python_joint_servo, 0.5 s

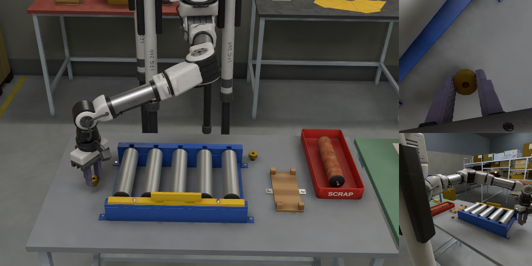R joints 7 96 105 82 82 75 -129, 647 -426 54, 0 0 -100, 67 -74 0, 27. Torso joints 655. Base. Camera 1815 -417 989, -80 22 -56, 25 97 1
arm.servo_j([0.121, 1.669, 1.839, 1.427, 1.434, 1.317, -2.252])
arm.gripper.move(0.027)
torso.move(0.655)
base.move(0.000, 0.000, 0.000)

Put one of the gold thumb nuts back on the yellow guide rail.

arm.servo_j([0.070, 1.777, 1.763, 1.424, 1.340, 1.410, -2.588])
arm.gripper.move(0.000)
